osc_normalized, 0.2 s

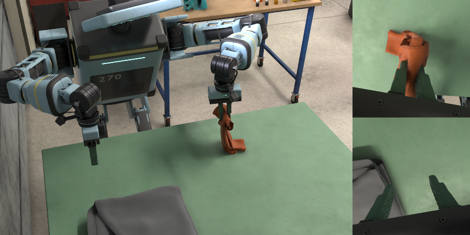R 598 -194 164, 9 -1 -100, -99 6 -9, 61. L 510 293 149, 2 8 -100, -24 -97 -8, 15. Base. Camera 1702 -267 1091, -77 24 -59, 30 95 0

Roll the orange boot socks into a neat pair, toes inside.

[0.000, 0.000, 0.000, 0.000, 0.000, 0.000, -0.11, -0.016, -0.092, -0.078, -0.040, 0.013, 0.001, 0.81, 0.000, 0.000, 0.000]
